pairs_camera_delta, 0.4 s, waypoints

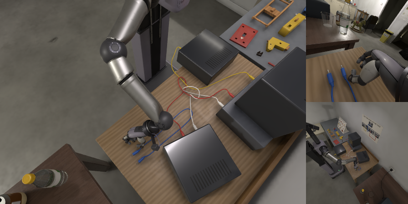R -82 185 723, -14 77 62, -96 -26 11, 13, tips 14 22 91, 14 57 91, 5 37 62, -9 34 56. Base. Camera 1560, -2 -40 -92

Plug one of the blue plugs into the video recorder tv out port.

position x=+2 y=-5 z=-2 rotation rx=-0.2 ry=-0.1 rz=+0.0 grip=+1 thumb thumb_x=+0 thumb_y=+0 thumb_z=+1 index index_x=+0 index_y=+0 index_z=+0 middle middle_x=+0 middle_y=+0 middle_z=+0 ring ring_x=+0 ring_y=+0 ring_z=-1 | base forward=+2 left=-7 turn_left=+1.1
